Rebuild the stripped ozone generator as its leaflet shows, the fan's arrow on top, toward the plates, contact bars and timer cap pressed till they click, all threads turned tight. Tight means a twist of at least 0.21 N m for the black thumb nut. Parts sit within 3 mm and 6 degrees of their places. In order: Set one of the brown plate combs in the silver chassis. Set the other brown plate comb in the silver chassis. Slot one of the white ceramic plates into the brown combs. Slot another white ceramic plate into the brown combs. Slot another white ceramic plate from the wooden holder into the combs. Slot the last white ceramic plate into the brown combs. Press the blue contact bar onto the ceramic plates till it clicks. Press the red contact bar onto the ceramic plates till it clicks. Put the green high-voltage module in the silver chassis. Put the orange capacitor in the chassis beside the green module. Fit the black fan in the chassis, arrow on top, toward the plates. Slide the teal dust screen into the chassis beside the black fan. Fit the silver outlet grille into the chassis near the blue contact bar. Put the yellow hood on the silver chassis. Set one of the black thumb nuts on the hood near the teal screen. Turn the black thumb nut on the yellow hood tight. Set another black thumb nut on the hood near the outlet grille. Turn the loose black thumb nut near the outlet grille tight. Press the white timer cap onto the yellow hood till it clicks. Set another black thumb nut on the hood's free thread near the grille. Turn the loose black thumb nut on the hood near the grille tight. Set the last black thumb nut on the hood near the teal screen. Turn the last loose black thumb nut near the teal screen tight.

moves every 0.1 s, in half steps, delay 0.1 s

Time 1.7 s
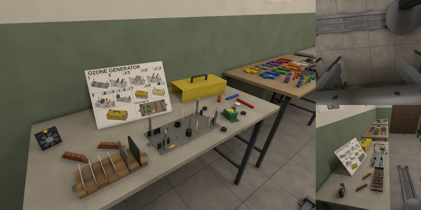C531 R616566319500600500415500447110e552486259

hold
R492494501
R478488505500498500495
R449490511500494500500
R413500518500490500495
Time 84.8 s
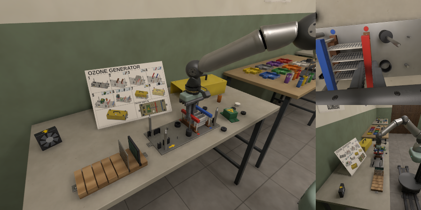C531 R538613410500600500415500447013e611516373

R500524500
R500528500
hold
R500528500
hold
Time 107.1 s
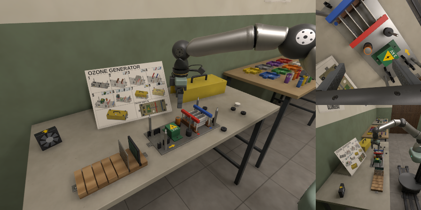C531 R523594412500600500496500400094e606524376

B500526500
B500533500
B500539500
B500545500
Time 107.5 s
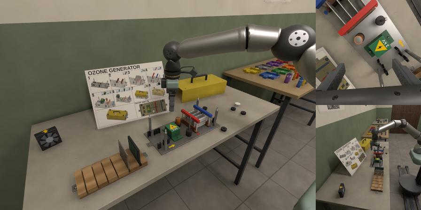C531 R513594405500600500496500400094e597524371

B500551500
B500556500
B500560499
B500564499
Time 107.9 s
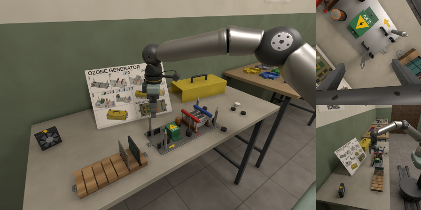C531 R493594393500600500496500400094e578524359

B500566500
B500568500
B500570500
B500570500
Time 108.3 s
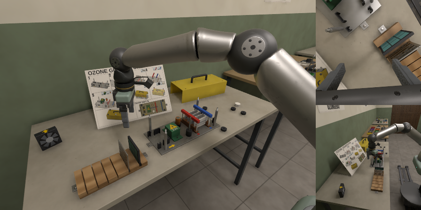C531 R468594377500600500495500400094e553524344

B500570500
B500568500
B500566500
B500564499
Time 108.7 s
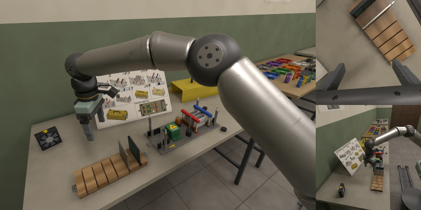C531 R441594361500600500496500400094e527524327

B499560499
B499555500
B500551500
B500545500
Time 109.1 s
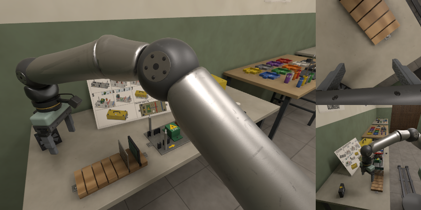C531 R419594347500600500495500400094e504524313

B500539500
B500533500
B500526500
B500518500
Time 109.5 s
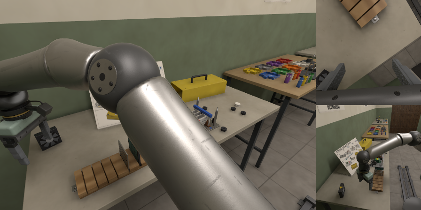C531 R405594339500600500495500400094e488524304

B500511500
hold
hold
hold
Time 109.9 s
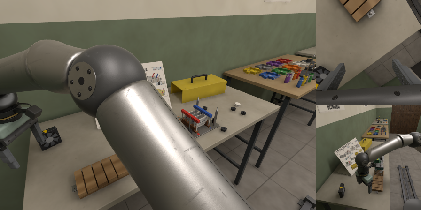C531 R401594337500600500495500400094e484524301

hold
hold
hold
R494506513500508506500
R487512530502518512500
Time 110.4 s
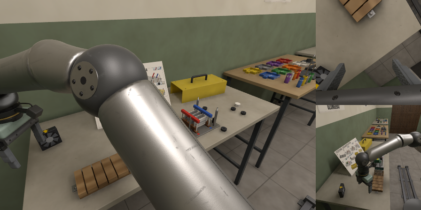C531 R401594337499600500495500400094e484524301

R479520551503528520500
R471526564504536526500
R470528573508542529500
R466528577512542530500
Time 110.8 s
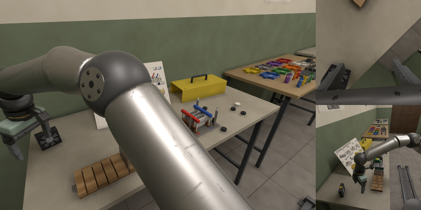C531 R396599349484599505471500404094e485526304

R468530580513542527500
R466534581515542527500
R467538578517542526500
R468538574518538522500
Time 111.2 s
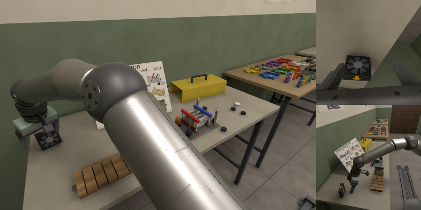C531 R389606366469592522442500418094e483531307

R476534554513526515500
R483524531507512508500
R492510515504504505500
hold
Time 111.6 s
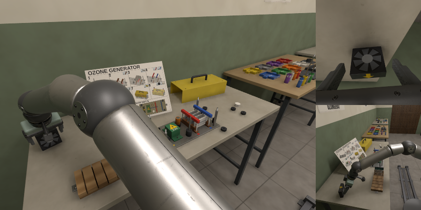C531 R385613377465587535430500429094e478538307

hold
hold
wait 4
R503500501
hold
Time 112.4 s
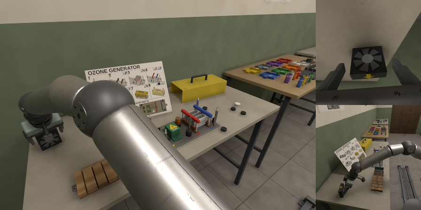C531 R385613377464587535430500429094e478538307

R500500500
hold
R498506501
R496516506
